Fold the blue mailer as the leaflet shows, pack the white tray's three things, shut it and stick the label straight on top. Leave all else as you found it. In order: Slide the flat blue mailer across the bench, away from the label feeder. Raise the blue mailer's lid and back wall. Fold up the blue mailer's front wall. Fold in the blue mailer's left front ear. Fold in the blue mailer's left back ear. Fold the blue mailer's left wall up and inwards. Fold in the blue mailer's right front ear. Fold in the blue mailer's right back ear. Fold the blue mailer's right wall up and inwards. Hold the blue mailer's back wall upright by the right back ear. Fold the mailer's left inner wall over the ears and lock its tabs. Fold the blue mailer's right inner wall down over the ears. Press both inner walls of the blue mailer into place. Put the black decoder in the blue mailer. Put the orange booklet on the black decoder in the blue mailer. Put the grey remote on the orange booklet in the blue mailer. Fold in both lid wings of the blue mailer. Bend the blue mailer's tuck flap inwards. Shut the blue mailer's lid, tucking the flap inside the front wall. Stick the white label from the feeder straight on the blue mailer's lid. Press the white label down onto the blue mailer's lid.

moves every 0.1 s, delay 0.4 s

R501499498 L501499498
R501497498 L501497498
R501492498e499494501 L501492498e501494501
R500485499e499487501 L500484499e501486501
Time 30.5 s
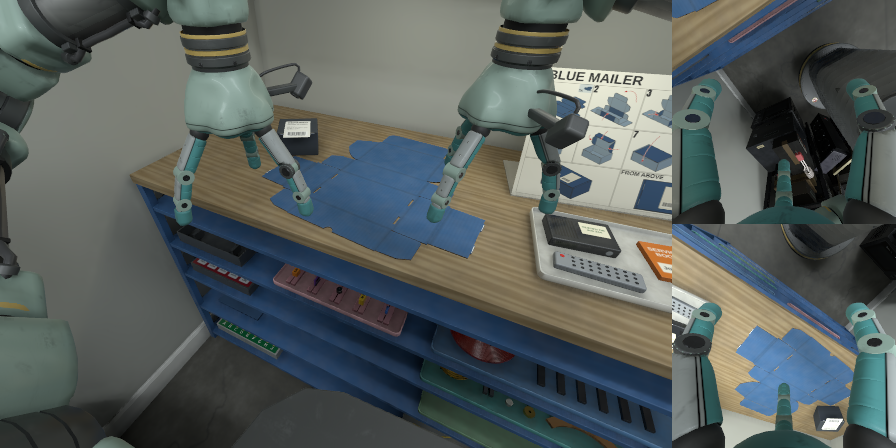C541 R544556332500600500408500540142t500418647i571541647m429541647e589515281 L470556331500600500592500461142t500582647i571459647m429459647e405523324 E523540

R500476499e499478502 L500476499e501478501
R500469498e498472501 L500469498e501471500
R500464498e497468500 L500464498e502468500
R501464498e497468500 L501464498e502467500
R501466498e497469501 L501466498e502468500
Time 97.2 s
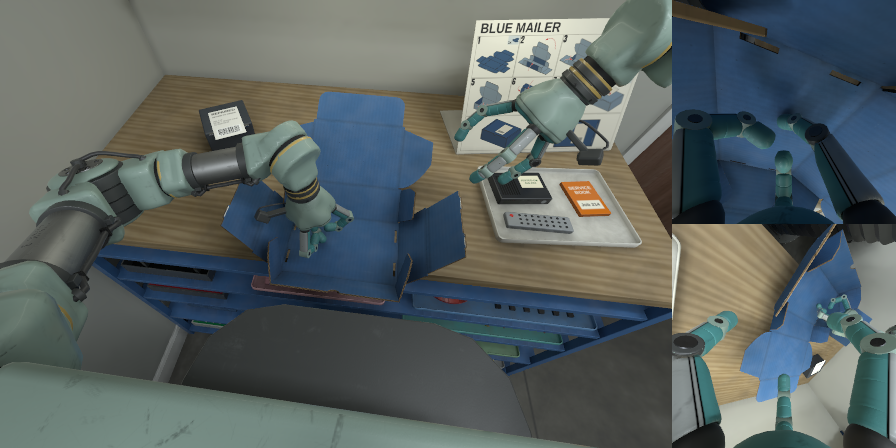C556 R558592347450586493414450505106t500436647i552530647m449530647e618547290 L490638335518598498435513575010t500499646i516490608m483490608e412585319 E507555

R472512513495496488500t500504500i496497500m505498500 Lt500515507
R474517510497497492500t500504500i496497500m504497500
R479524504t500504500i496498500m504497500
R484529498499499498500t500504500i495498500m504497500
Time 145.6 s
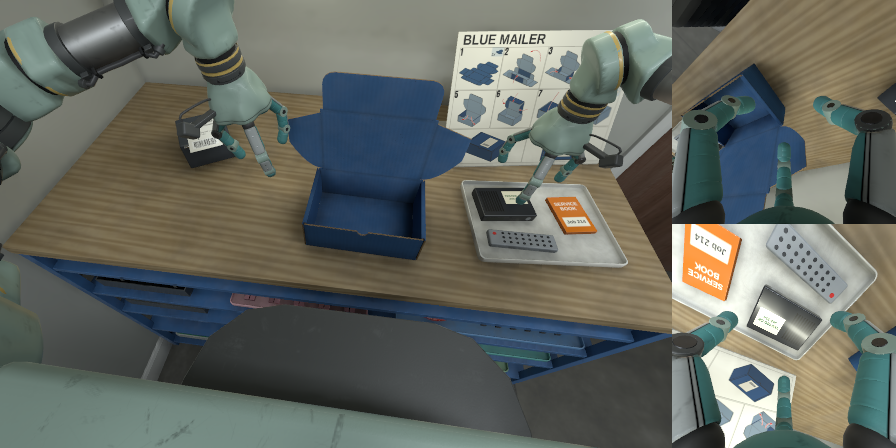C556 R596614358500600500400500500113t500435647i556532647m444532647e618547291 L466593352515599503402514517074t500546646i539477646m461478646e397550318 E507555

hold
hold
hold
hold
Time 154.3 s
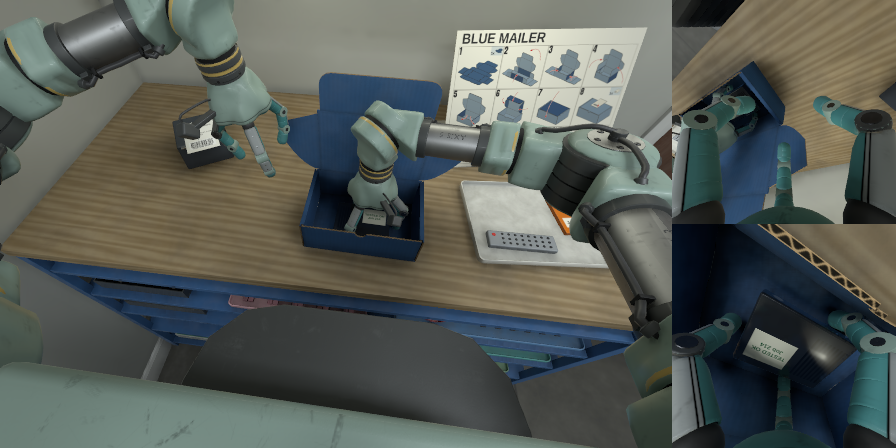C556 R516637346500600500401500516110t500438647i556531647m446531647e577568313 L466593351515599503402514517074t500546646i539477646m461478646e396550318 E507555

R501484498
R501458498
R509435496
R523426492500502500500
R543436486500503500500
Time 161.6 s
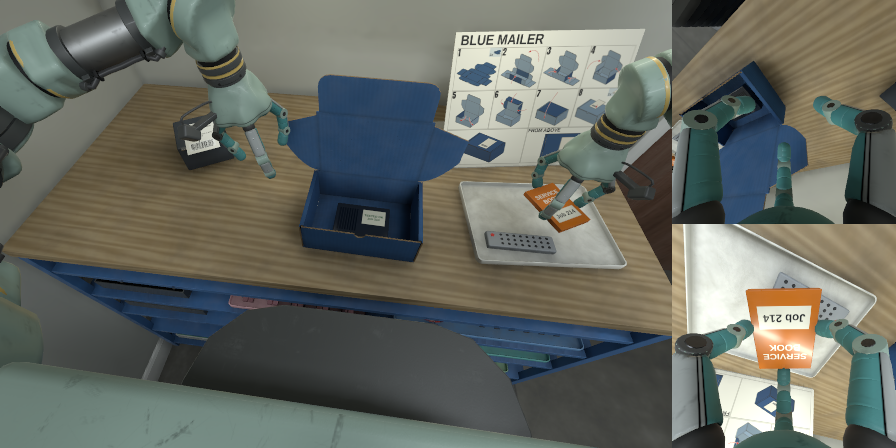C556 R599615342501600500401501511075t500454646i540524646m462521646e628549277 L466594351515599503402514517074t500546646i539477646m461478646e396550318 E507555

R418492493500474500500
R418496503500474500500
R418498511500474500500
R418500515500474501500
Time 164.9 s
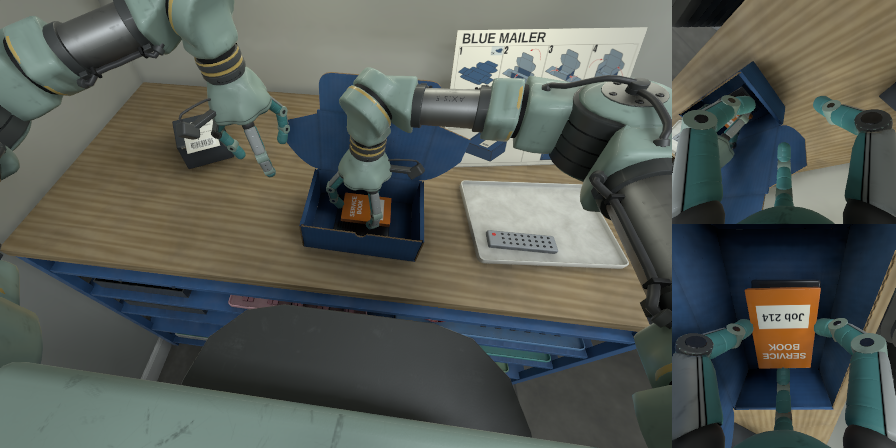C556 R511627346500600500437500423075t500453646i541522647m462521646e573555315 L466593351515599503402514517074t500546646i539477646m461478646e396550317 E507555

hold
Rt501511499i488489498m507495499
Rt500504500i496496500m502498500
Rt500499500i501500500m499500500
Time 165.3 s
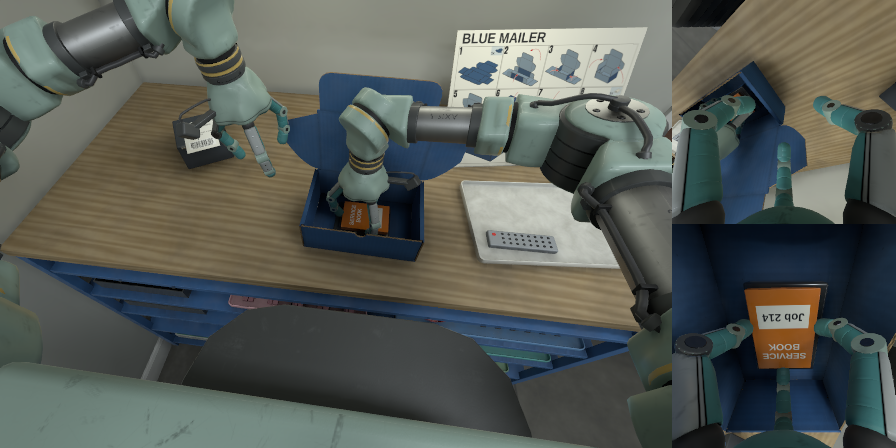C556 R511632346500600500437500423075t500453646i541522647m462521646e573559315 L466593351515599503402514517074t500546646i539477646m461478646e396550318 E507555

R501499499500500500500t500498500i502501500m498501500
Rt500497500i503501500m497502500
Rt500496500i503502500m496502500
Rt500491500i508505500m491506500
Rt500494500i506504500
hold
Ri501501500m497502500
R501494498
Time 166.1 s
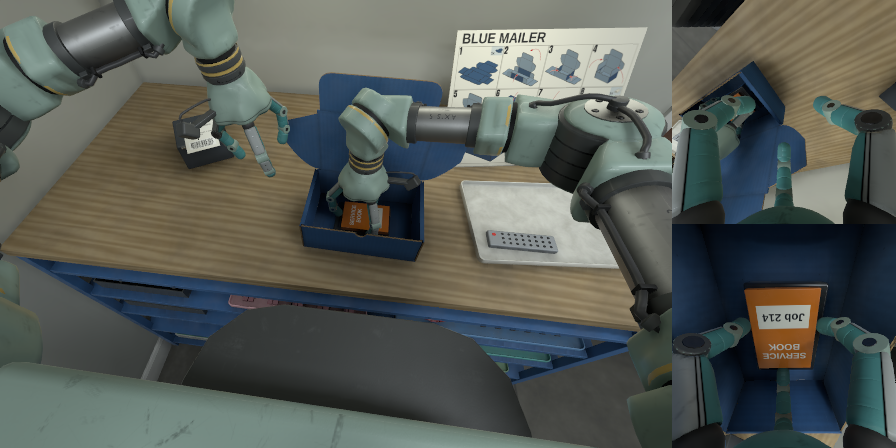C556 R511632346500600500437500423084t500448647i544524647m458523647e573559315 L466593351515599503402514517074t500546646i539477646m461478646e396550317 E507555

R501473498m499501500
R505450497
R521439493500503500500
R539443487500506500500
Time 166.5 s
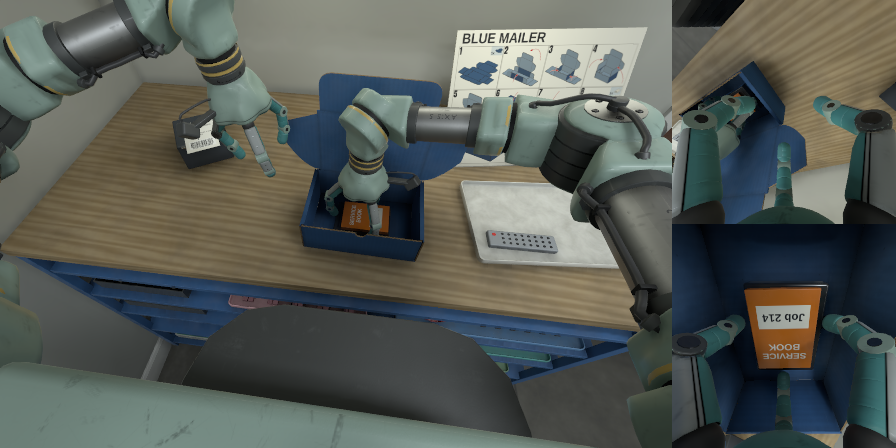C556 R511632346500600500437500423097t500443647i549528647m452527647e573559315 L466593351515599503402514517074t500546646i539477646m461478646e396550317 E507555

R559459481500509500500
R572474477500511500500
R579485476499512500500
R581490475499513500500
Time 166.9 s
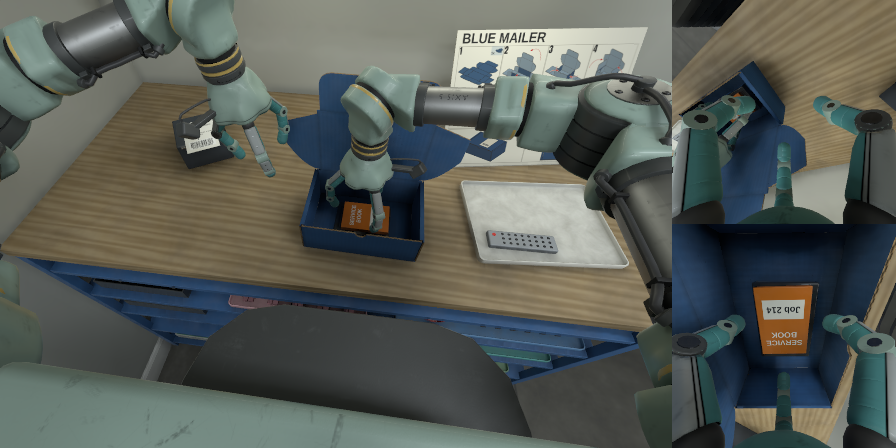C556 R514619346500600500436500423097t500443647i549528647m451528647e579548314 L466593351515599503402514517074t500546646i539477646m461478646e396550317 E507555

R581493475499513500500
R582494476500513500500
R583497481500513500500
R583500487500513500500
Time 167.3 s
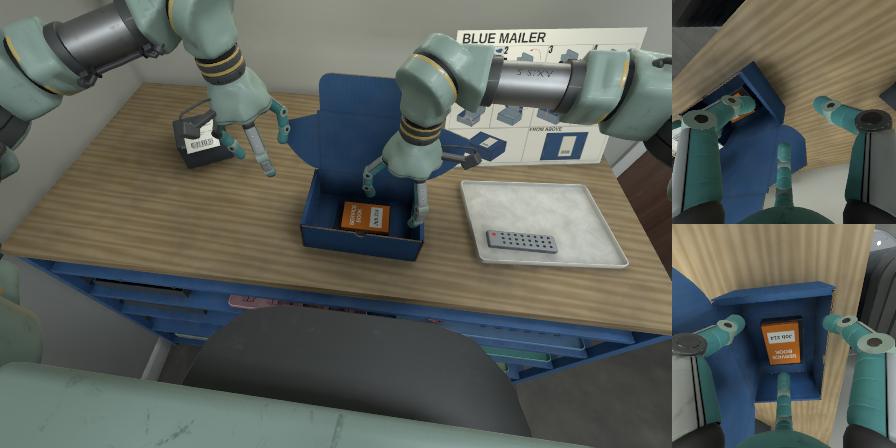C556 R532611340500600501429500430097t500443647i549528647m451528647e594545308 L466593351515599503402514517074t500546646i539477646m461478646e396550318 E507555

R583506496500513500500
R583510505500513499500
R582513512500513499500
R578514514500513499500
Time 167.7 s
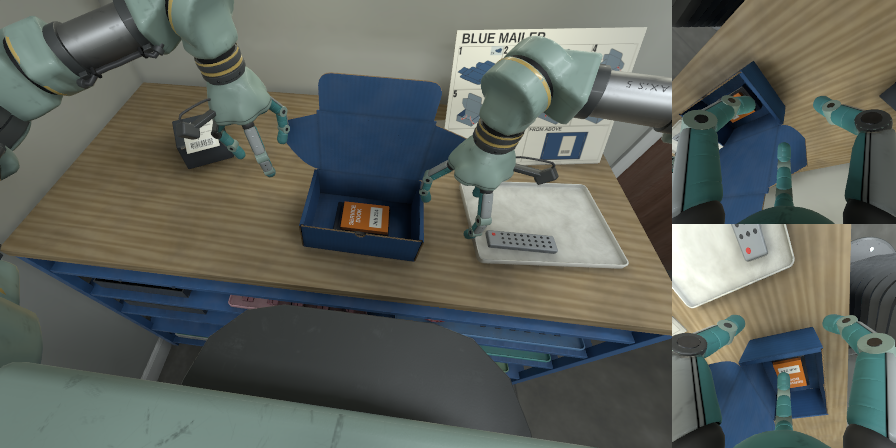C556 R557609334500600501419500441097t500443647i549528647m451528647e615544293 L466593351515599503402514517074t500546646i539477646m461478646e396550318 E507555

R558510510
hold
R514501501500502499500
hold
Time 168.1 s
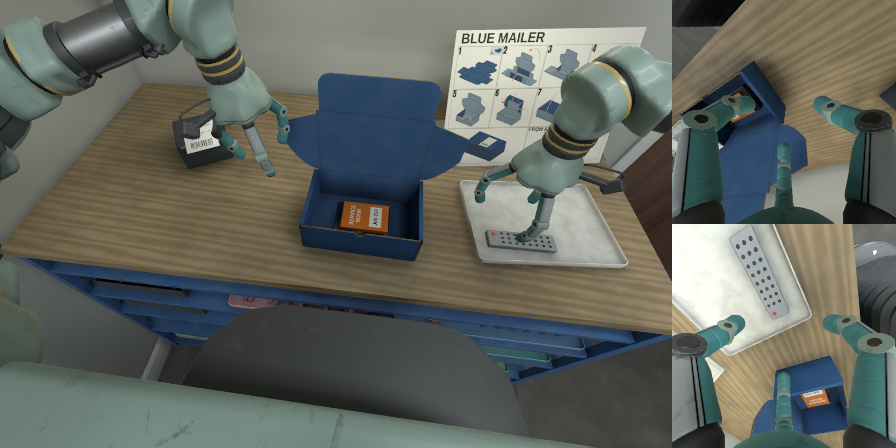C556 R582612335499600500412500452097t500443647i549528647m451528647e627545280 L466593351515599503402514517074t500546646i539477646m461478646e396550318 E507555

hold
hold
hold
hold
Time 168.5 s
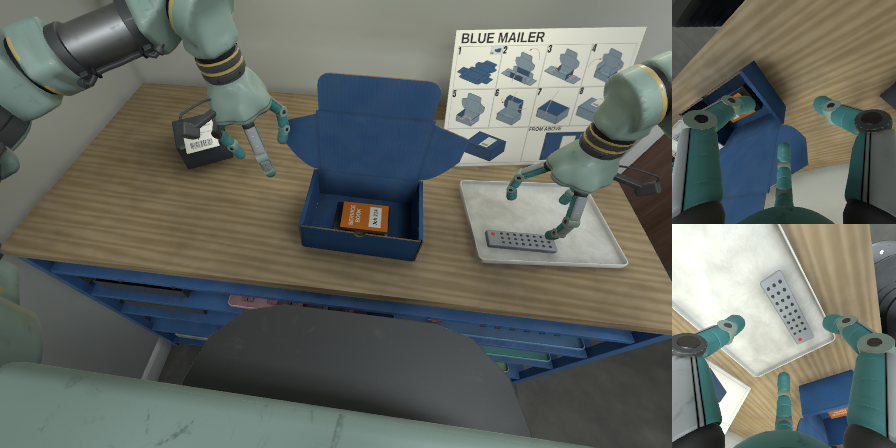C556 R597615337500600500408500460097t500443647i549528647m451528647e630547275 L466593351515599503402514517074t500546646i539477646m461478646e396550318 E507555

R498498499
hold
hold
hold
hold
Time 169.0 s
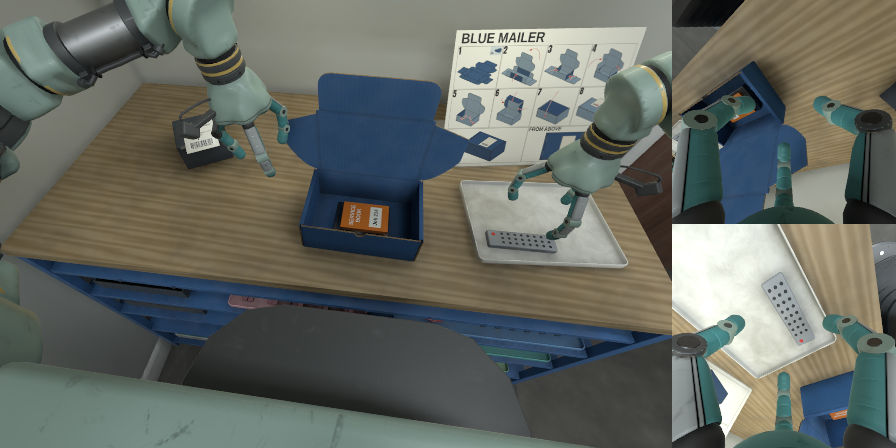C556 R597615337500600500408500460097t500443647i549528647m451528647e630547275 L466593351515599503402514517074t500546646i539477646m461478646e396550318 E507555

R499510499t500504500i497499500m504498500
R498522499t500511500i490495500m509495500e497509504
R498532498t500504500i495498500m505497500
R498535498500501500500t500499500i499499500m502499500
R499536497t500504500i497498500m504498500
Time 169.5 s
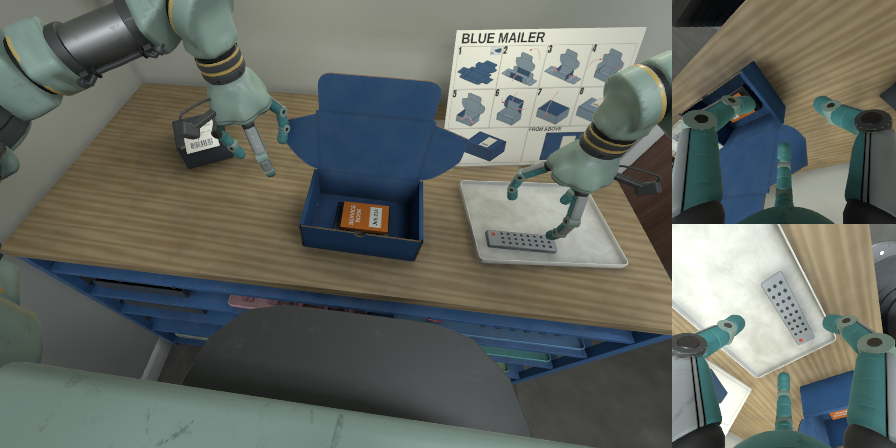C556 R597615337500600500408500460097t500443647i549528647m451528647e630547275 L466593351515599503402514517074t500546646i539477646m461478646e396550318 E507555

R499535498i493496499m507496499
R499531498t500502500i497499500m503499500
R499525499t500503500i496498500m504498500
R499519499t500501500i501500500m499501500
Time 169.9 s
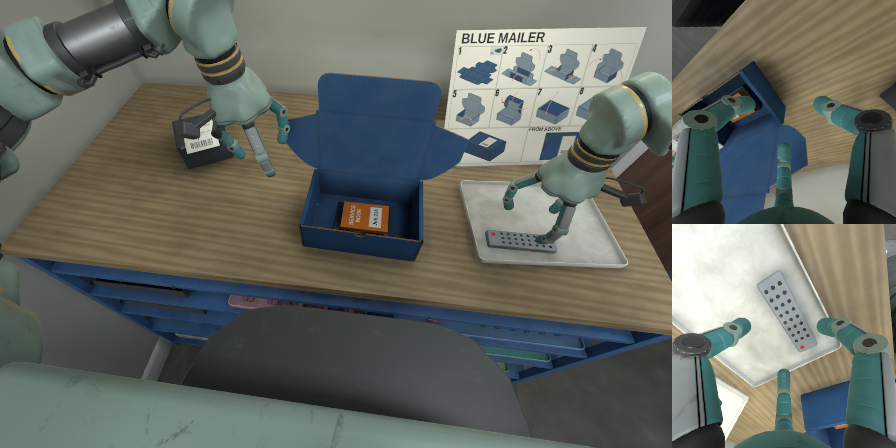C556 R596623337500600500408500460085t500449647i543525647m457525647e629550276 L466593351515599503402514517074t500546646i539477646m461478646e396550318 E507555

R499514499m499500500
Ri501500500
R500504499
hold
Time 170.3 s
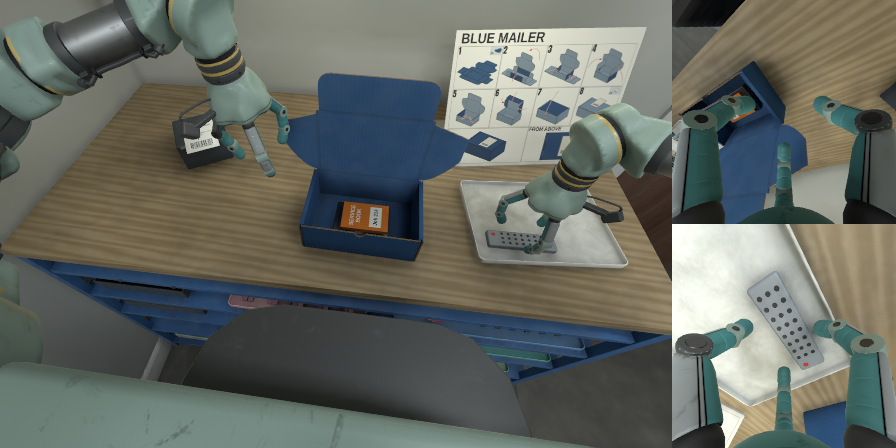C556 R596634337500600500408500461075t500453647i539523647m462522646e628556277 L466593351515599503402514517074t500546646i539477646m461478646e396550318 E507555

hold
hold
Rt500504500i496498500m504498500
Rt500505500
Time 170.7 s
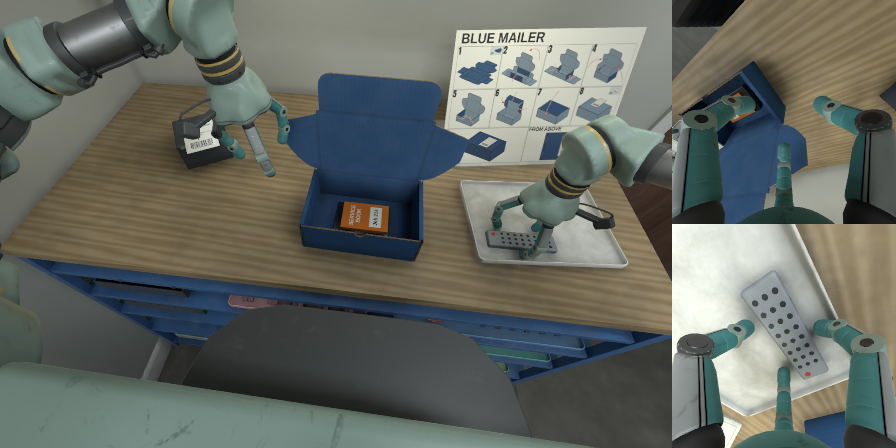C556 R596637337500600500408500460075t500454647i540523647m461522646e628558277 L466593351515599503402514517074t500546646i539477646m461478646e396550318 E507555

Rt500505500i496498500m504498500
Rt500505500i496497500m504498500
Rt500505500i496497500m504498500
Rt500505500i495497500m504498500
Rt500505500i495498500m504498500
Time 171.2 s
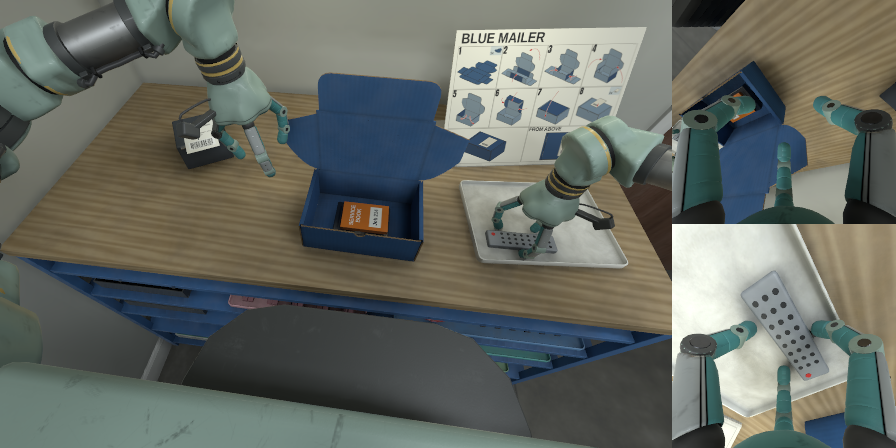C556 R596638337500600500408500461068t500458647i537521647m464521646e628558277 L466593351515599503402514517074t500546646i539477646m461478646e396550318 E507555

Rt500506500i495498500m504498500
Rt500506500i498499500m504498500
Rt500500499i500500499m504498500
Rm504498500
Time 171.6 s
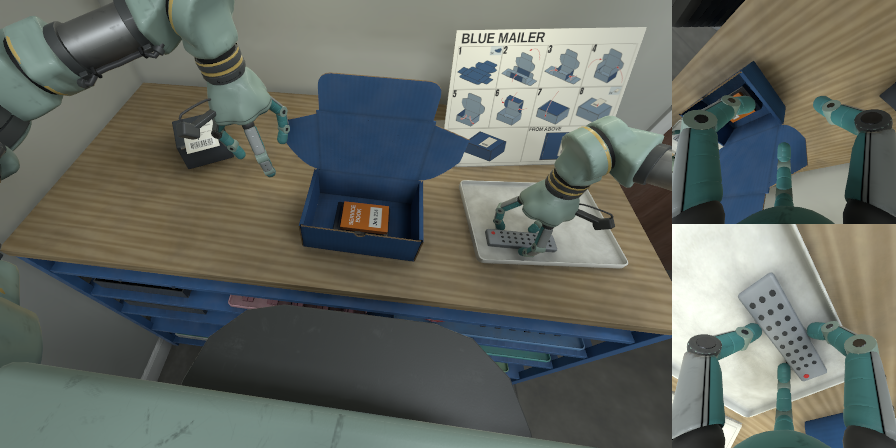C556 R596638337500600500408500461057t500464647i532518647m468519646e628558277 L466593351515599503402514517074t500546646i539477646m461478646e396550318 E507555

Rt500498500m504497500
Rm504497500
Ri500500501m505498500
Rt500501500i499500500m501500500
Rt500506498i493496498m507497497
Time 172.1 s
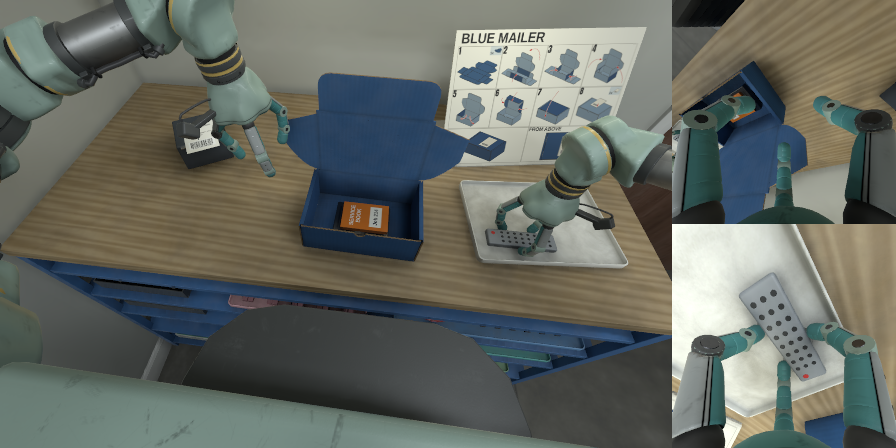C556 R596638337500600500408500461054t500466646i533519646m471516647e628558277 L466593351515599503402514517074t500546646i539477646m461478646e396550318 E507555

Rt500511497i486492496m513493495
Rt500513496i482490494m517491493
R499494499
R498473498t500510497i480489493m514497495
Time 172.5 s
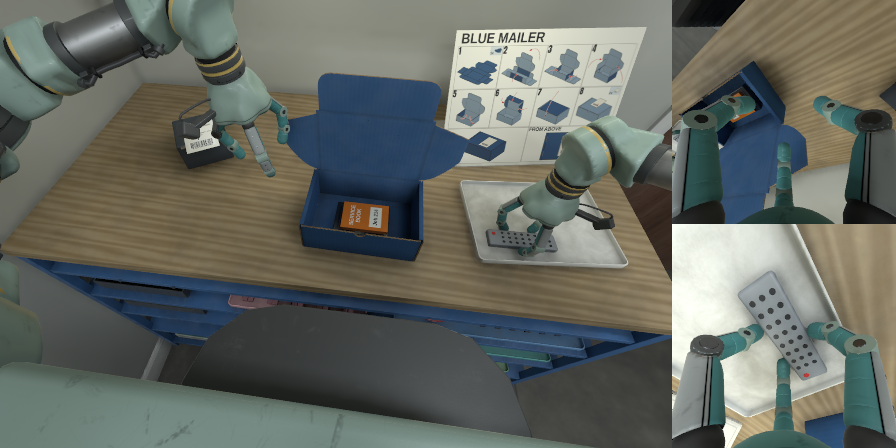C556 R596637337500600500408500461053t500465647i534519647m474514647e628558277 L466593351515599503402514517074t500546646i539477646m461478646e396550318 E507555

R494450498i481488494m511502498
R479437494i482488494m510505498
R462438490i482487494
R444448486500501500500t500505498m511505497
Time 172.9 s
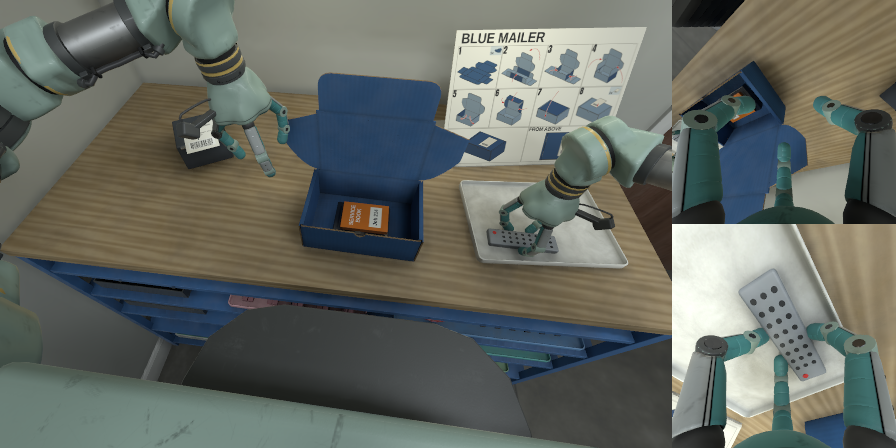C556 R596637337500600500408500461040t500474645i532518646m480506644e628558277 L466593351515599503402514517074t500546646i539477646m461478646e396550318 E507555

R432459486m511505497
R425471491e472487536
R421480499499501500500e463490544
R420488508t500506498i479489493m510498496
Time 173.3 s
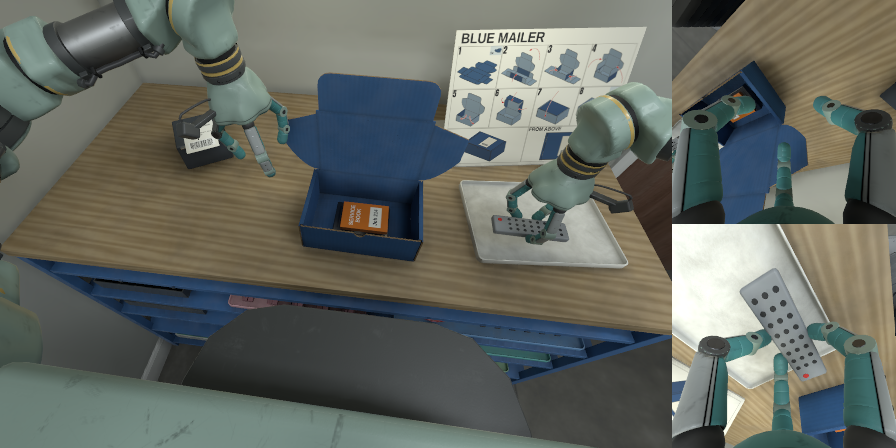C556 R590620336500600500408500461038t500476644i533519647m482506644e628548278 L466593351515599503402514517074t500546646i539477646m461478646e396550318 E507555

R419494514500501501500
R420497519500502501500
R420499521
R420500522i481488493
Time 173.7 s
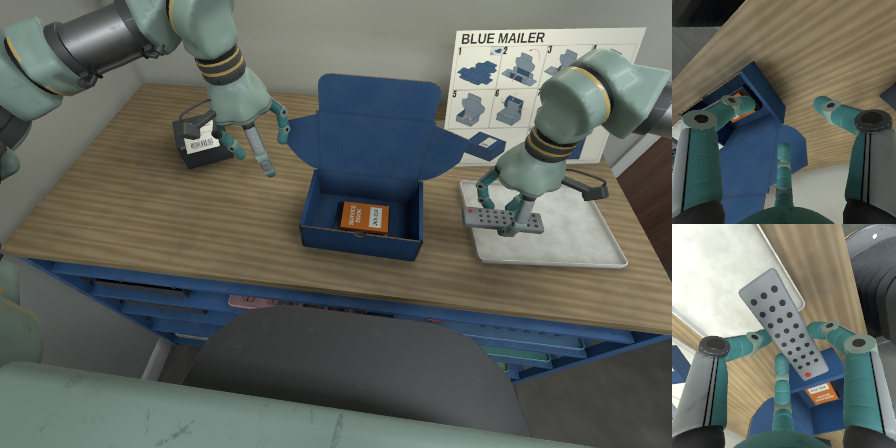C556 R567611334501600500408501462039t500476644i534518647m482507644e618545290 L466593351515599503402514517074t500546646i539477646m461478646e396550318 E507555

R420501522500501500500m511500496
R420500522i481487493
R424500521m511501496
R444499514
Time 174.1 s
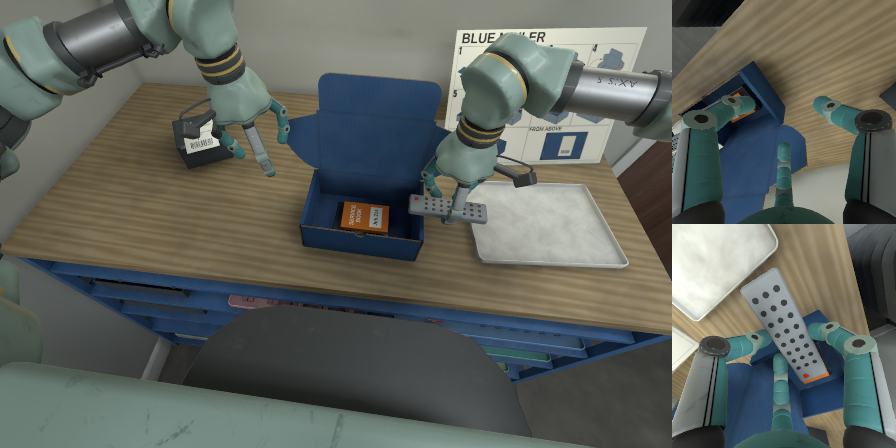C556 R543610340500600500407500463038t500476644i533519647m482505644e600546305 L466593351515599503402514517074t500546646i539477646m461478646e396550318 E507555

R467499507501501501500
hold
hold
hold
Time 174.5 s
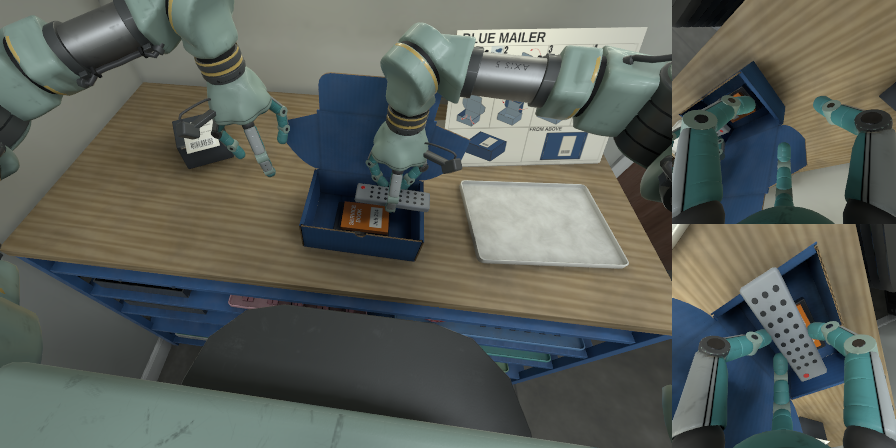C556 R519611347501600499407500464038t500476644i533519647m482505643e578546314 L466593351515599503402514517074t500546646i539477646m461478646e396550317 E507555

hold
hold
hold
R502499499
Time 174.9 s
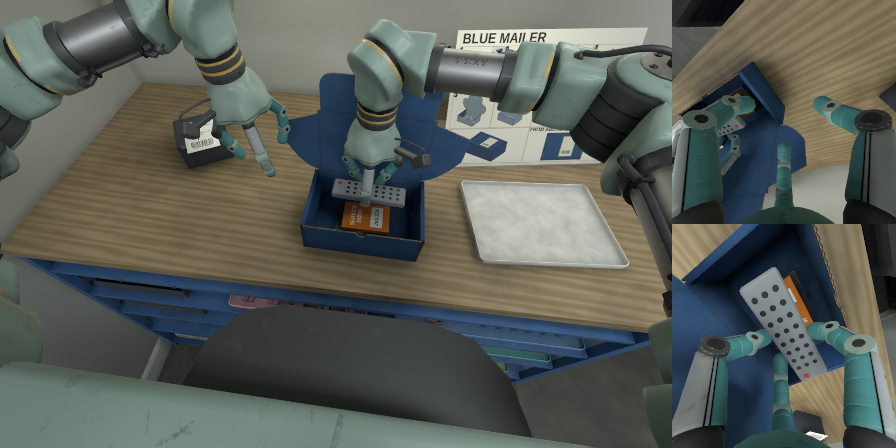C556 R513611348500600500406500465038t500476644i533519647m482505643e576547315 L466593351515599503402514517074t500546646i539477646m461478646e396550318 E507555

hold
hold
R502515498i481487493m511502496
R501530498
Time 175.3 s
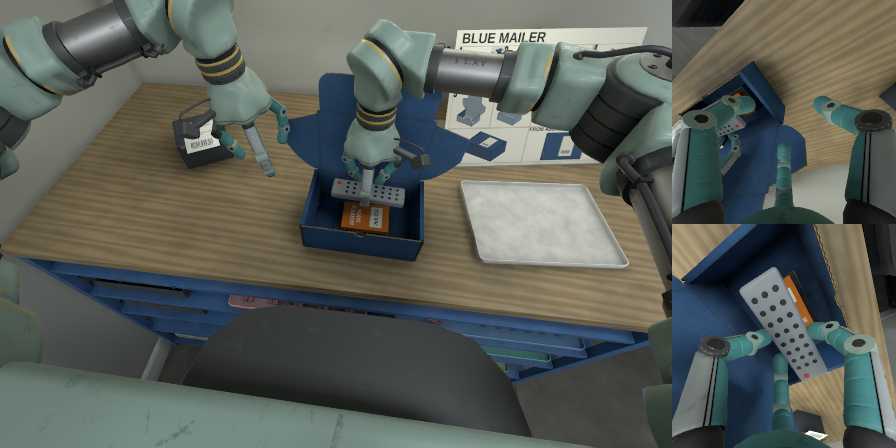C556 R513611348500600500406500465038t500476644i533519647m482505643e575547315 L466593351515599503402514517074t500546646i539477646m461478646e396550317 E507555

R501542498
R500543499
R501537499
R501529498
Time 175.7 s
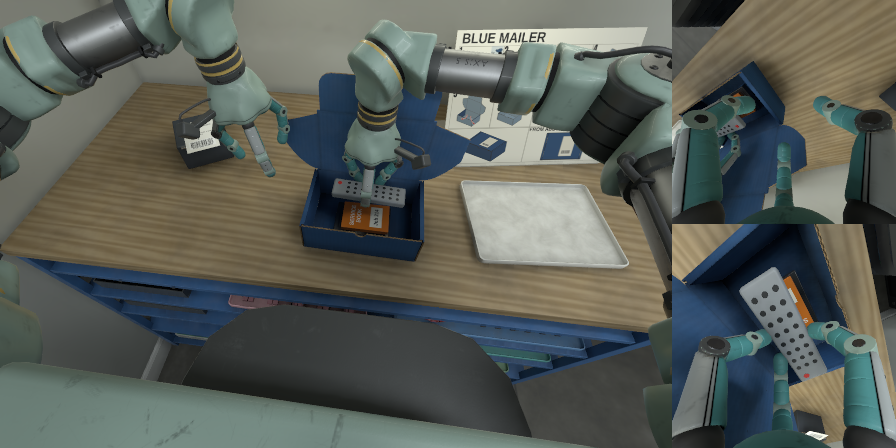C556 R513613348500600500406500465038t500476644i534518647m482506643e576549315 L466593351515599503402514517074t500546646i539477646m461478646e396550318 E507555

R501518498
hold
Rm510503497
hold
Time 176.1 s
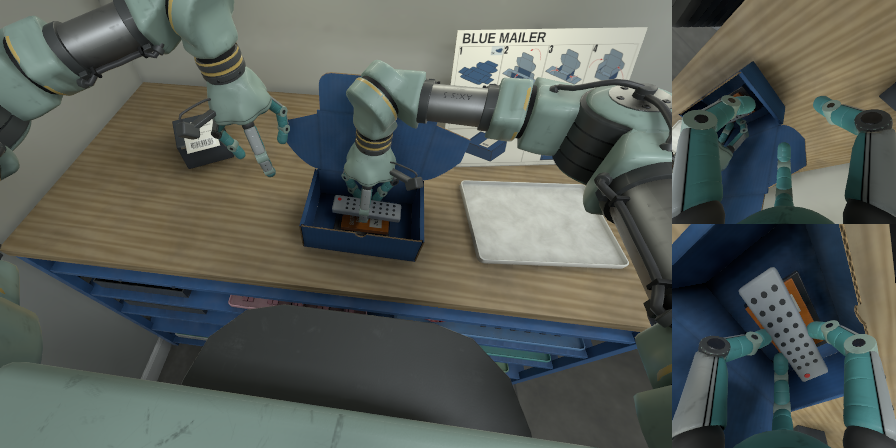C556 R513625348500600500406500465038t500476644i534518647m482506643e575556315 L466593351515599503402514517074t500546646i539477646m461478646e396550317 E507555

hold
Rt500505498i485490496m507500498
Rt500502499i495497499m503501499
Rt500499500i501500500m499500500
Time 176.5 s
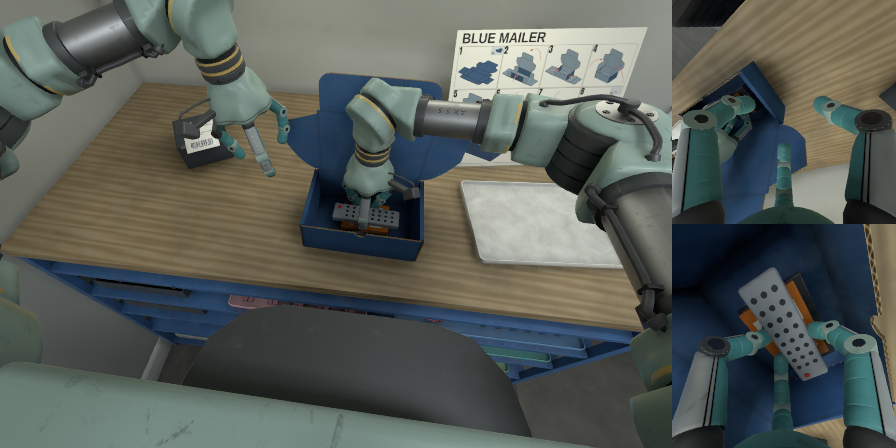C556 R513630348500600500406500465038t500476644i534518647m482506643e575559315 L466593351515599503402514517074t500546646i539477646m461478646e396550317 E507555

Rt500498500i502501500m498501500
Rt500496500i502501500m497502500
Rt500495500i503502500m496503500
Rt500484501i510506499m484512502
Rt500484502i508506500m483513503
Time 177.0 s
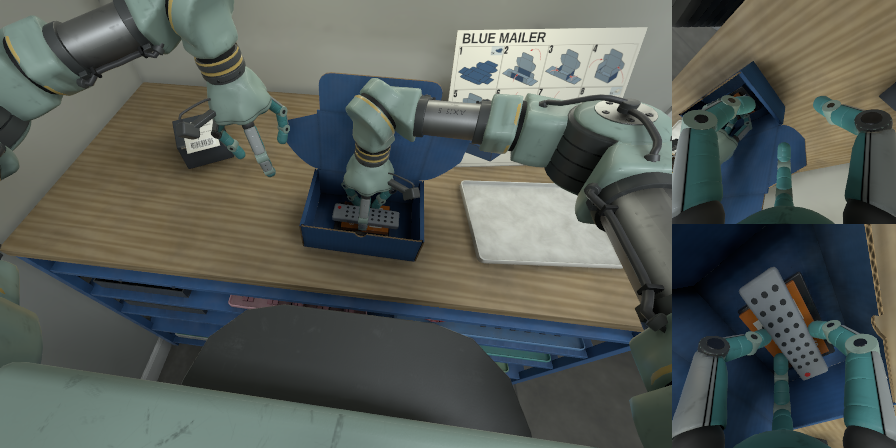C556 R513630348500600500406500465042t500475645i536519647m481506644e575559315 L466593351515599503402514517074t500546646i539477646m461478646e396550317 E507555

Ri504503500m485512503
Ri498500500m492507501
R501495499t500498500i495498500
R502474499t500499500
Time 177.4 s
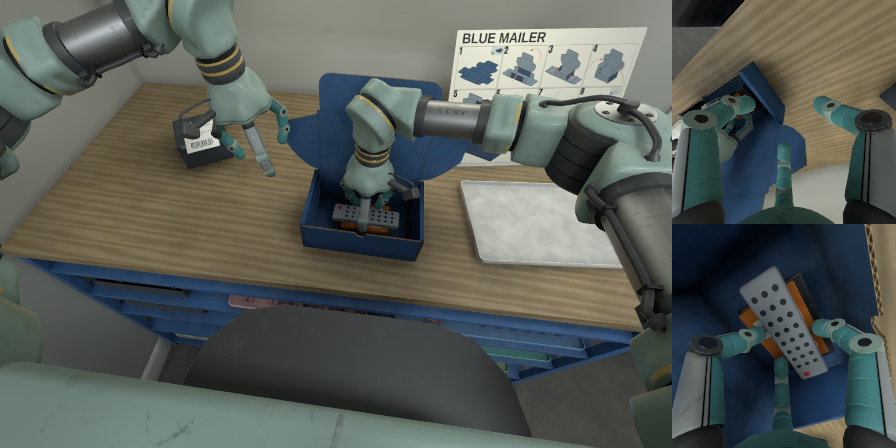C556 R513630348500600500406500465059t500464645i541523647m473512645e575559315 L466593351515599503402514517074t500546646i539477646m461478646e396550317 E507555

R504451498500499500500
R513434494501497501500
R524429489502494502500m500501500
R538432484503491503500
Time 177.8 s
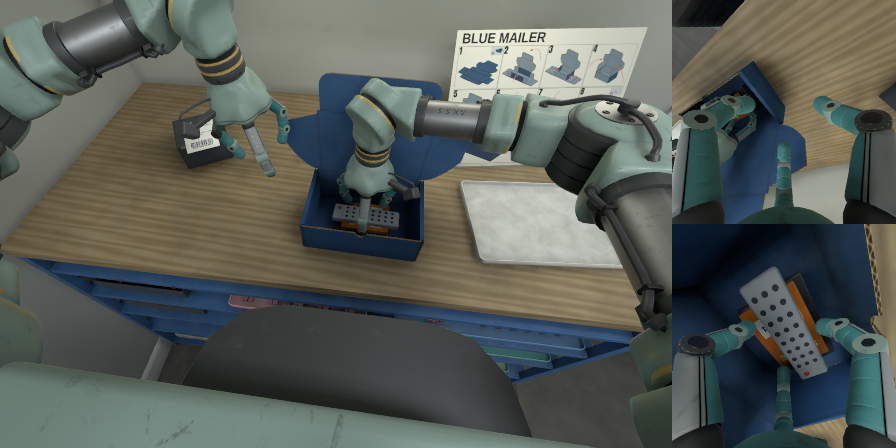C556 R513628348500600500406500465074t500456646i540523647m461522647e575558315 L466593351515599503402514517074t500546646i539477646m461478646e396550317 E507555

R549437481504489505500 L502497500501503500500
R557442483505485506500 L504491506504519498500
R561446488506481507500 L506483513508538496500
R565452499508473509500 L508477519511553494500
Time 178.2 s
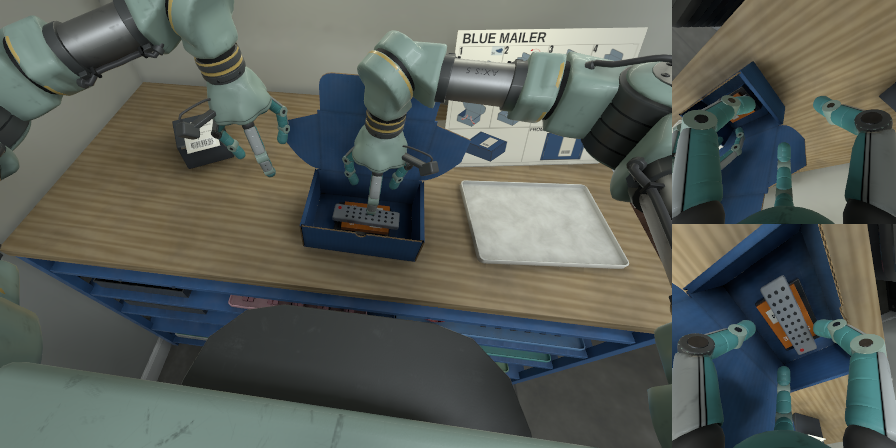C556 R518611347499600502408499461074t500455646i539523647m461522647e580548314 L466593351515599503402514517074t500546646i539477646m461478646e396550317 E507555

R566458510509465512500 L508474522513560493500
R564470519511459514500 L509477522514563492500
R557484525511459514500 L511483521514563492500
R533512524509469510500 L519504520513555493500
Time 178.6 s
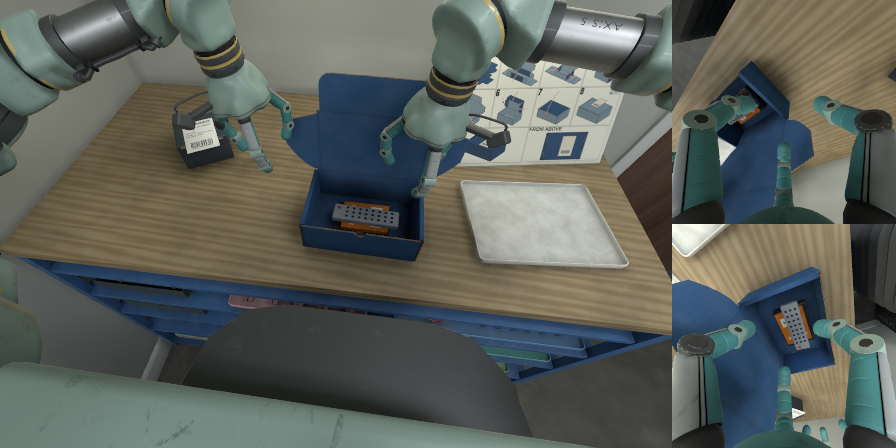C556 R536591343490599507418496443074t500455646i539523647m462523647e602536302 L467590354519598504412515546074t500546646i539477646m461478646e396547318 E507555

R508535521505485505500 L527523520511542495500
R488540513503508500500 L532536512508513499500
R479532507502526497500 L532537504506487501500
R482517501502527497500 L523525498504478502500
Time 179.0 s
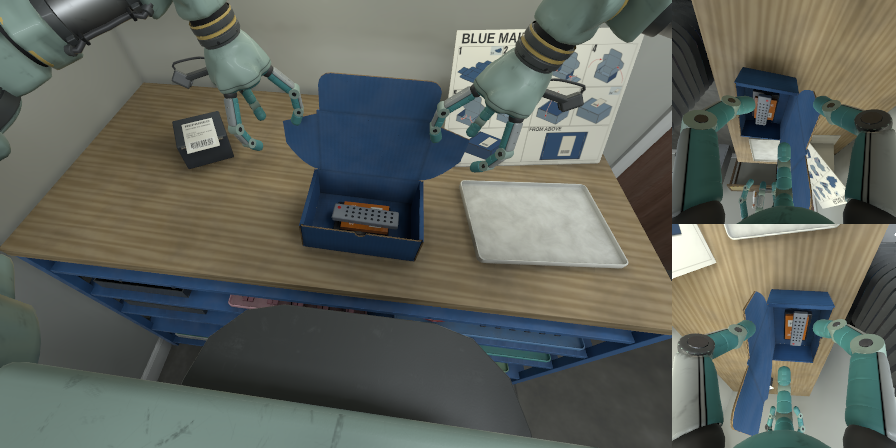C556 R553585350472596510448493415074t500455646i539523647m462523647e616537292 L470584362529596501460511591074t500546646i539477646m461478646e398544319 E507555

L514513495
R495501497501509500500 L506503496
hold
hold
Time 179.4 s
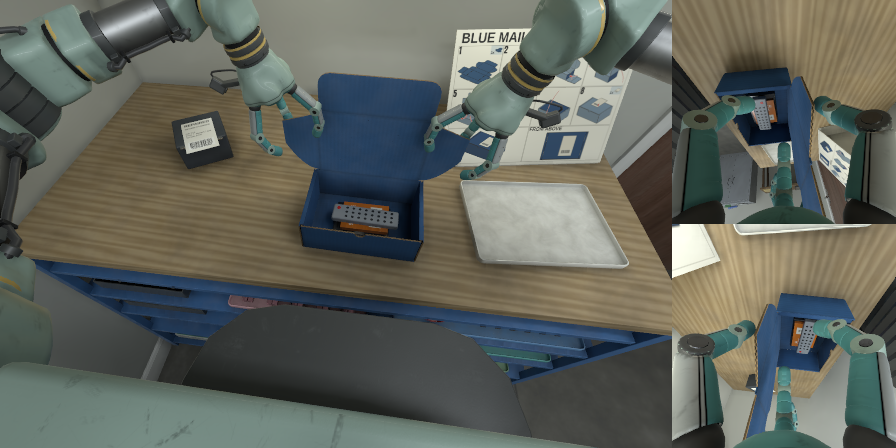C556 R549596353475596516436496423074t500455646i539523647m462523647e614544293 L480595364529596507464504593074t500546646i539477646m461478646e404550322 E507555

hold
hold
R496499498499510498500 L502499497500489501500
R493499497499521497500 L506499494499479503500
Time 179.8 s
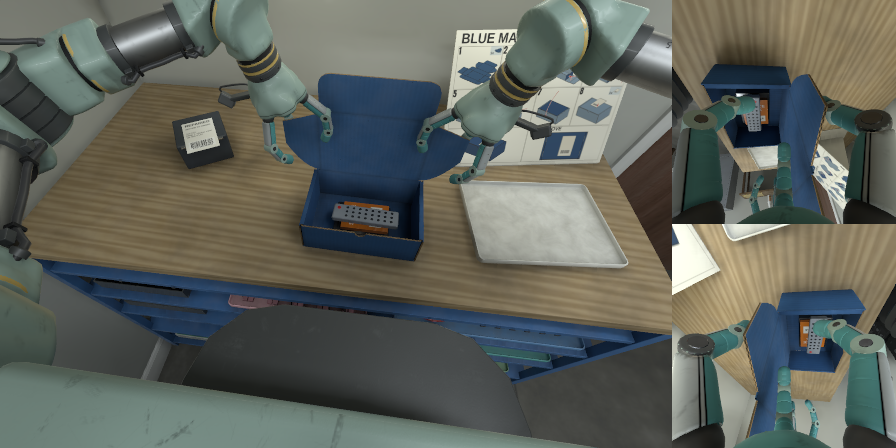C556 R548597354476595518431497428074t500455646i539523647m462523647e614544294 L481597364528596510457503590074t500546646i539477646m461478646e405551323 E507555

R489499494498529496500 L508500491499470504500
R488500491497533496500 L509500488498466505500
R487500490496535496500 L510500486498465505500
R485500490495535496500 L511500485496465505500
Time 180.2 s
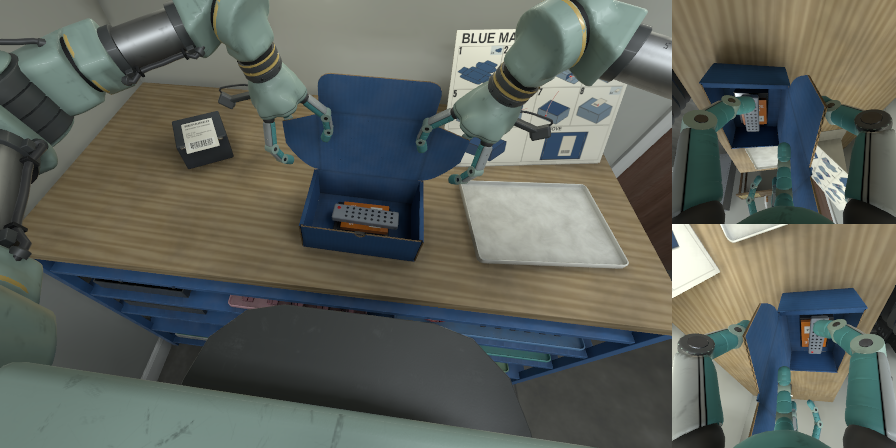C556 R548597354479596519425497434074t500455646i539523647m462523647e613544295 L482597364526596512450503586074t500546646i539477646m461478646e406551323 E507555

R483500491494535497500 L513501486495465504500t500498500
R481500492493535498500m498499500 L515501486494465504500m498501500
R478500493492535499500 L519501486493464504500t500497501m497501501
R475500494492535500500t500502500m497499500 L523500487493465503500t500497501
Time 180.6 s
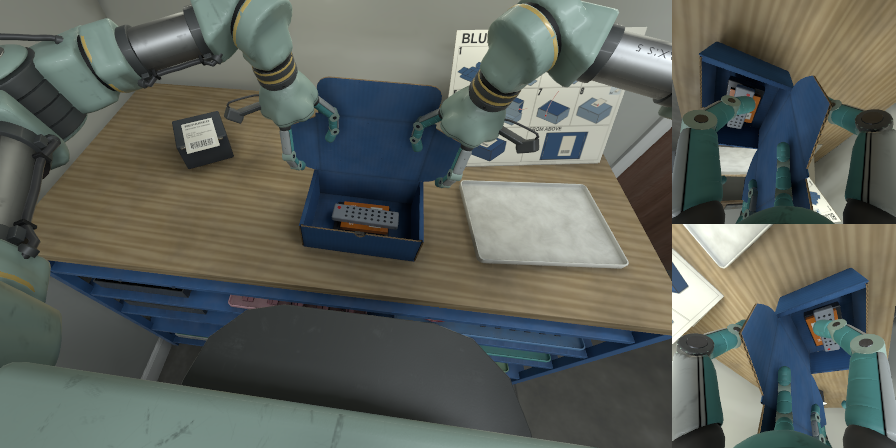C556 R544597351490597521407499464075t500454647i539523647m463523646e608542299 L485597361516597517423501563075t500547646i539477646m463477646e410550325 E507555

R470500497493531500500m496499500 L528500488493469502500t500496500m496500500
R469500499494525501500 L529500489494476501500t500496500m496500500
R475500500496516501500t500503500 L523499492496484501500m496499500
R485499499m497501500
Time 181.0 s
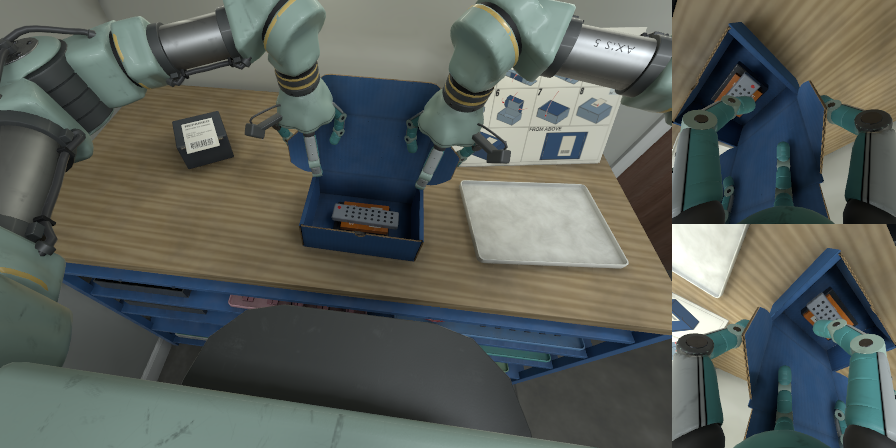C556 R538598349499599515400499501074t500454647i539523647m463522646e600542305 L490598357506599515405501531074t500547647i539477646m463478647e420549328 E507555

hold
R498497498t500503500 L502497498t500497499
R503487498m499502501 L497487499m499498500
R508476498 L493476500t500498499
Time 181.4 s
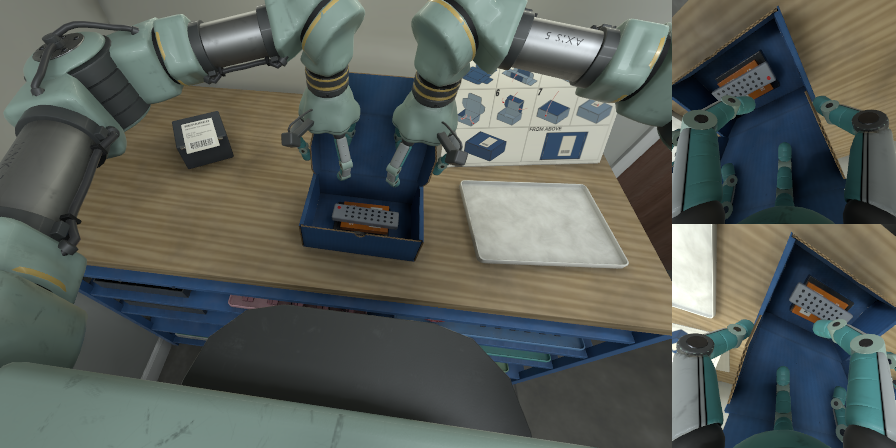C556 R531598349501599510402499522075t500454647i539523647m460521646e592542309 L497598354502599510400501510074t500545647i539477646m460478647e429549330 E507555

R511466497m501501500 L489466500m500499500
R512462496m502499500 L487463500m501500500
R512461496 L487461500
R512463496 L487463501t500499500m502501500
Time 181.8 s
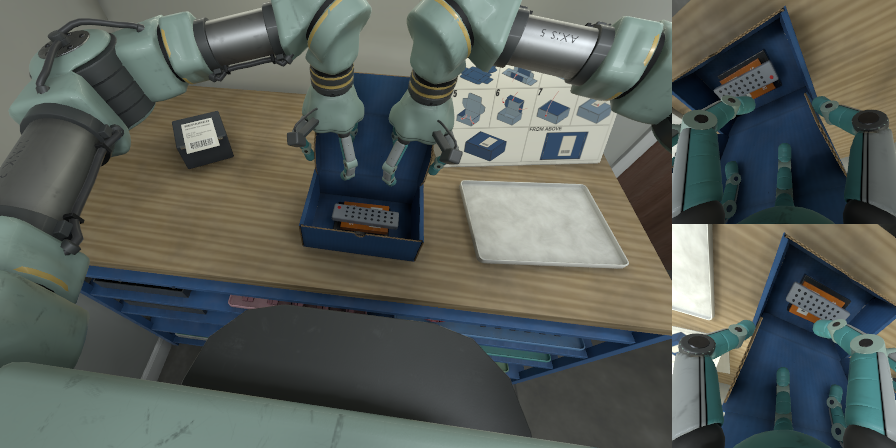C556 R530597349501600510403499523075t500455647i539523647m459523647e591542309 L497597354502599510400501509075t500544647i539477646m459477647e429549330 E507555

R509473497t500499500 L491472500t500501500
R506484498 L494483500
Rt500498500 Lt500502500
hold
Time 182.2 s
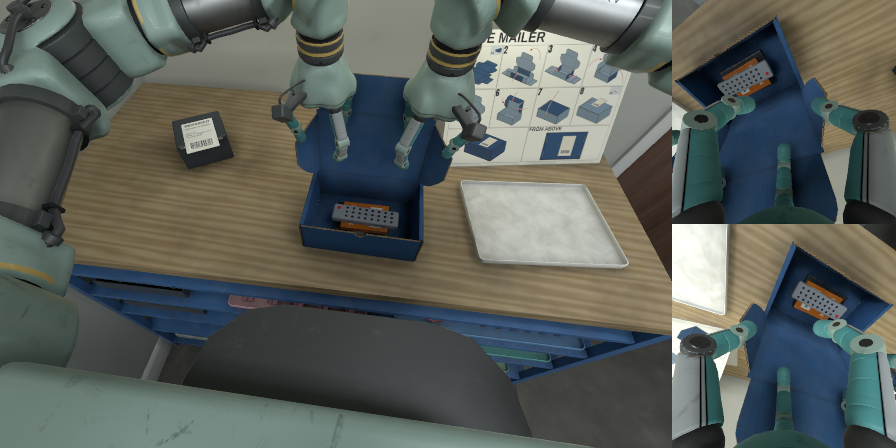C556 R534585348501599510403498523073t500457647i539523647m460522647e594535307 L493586355502599510400501509074t500543646i539477646m460477647e426542329 E507555

R500498499
hold
R502498499500499500500 L499497500500501498500t500496500i497502500m504502499
R512498502498490501500 L494490505502508487500t500488500i490506500m511506499
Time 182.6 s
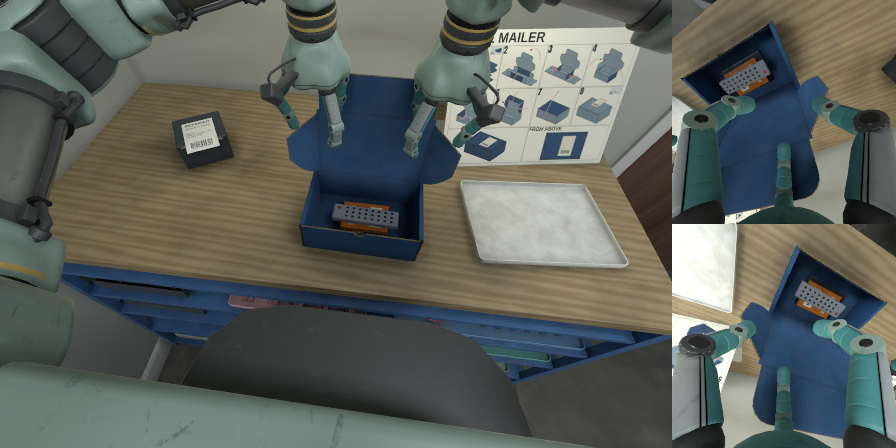C556 R536580348501599510403498523074t500455647i539523647m461522647e595531305 L491580355502599510400501509074t500545646i539477646m461478647e425537328 E507555

R524498506496480503500 L488480512504515476500m511506500
R533498509495472505500 L483473518506521466500t500488500i490506500m510506500
R537498510494468506500 L480469522507523461500t500489500i490506500m510506500e447543483
R539498511494467506500 L479468523508524459500t500497499i496502499m504502499e454545482
R540499511494466506500m500500499 L480468524508524459500t500488496i484509494m516509494e465545483
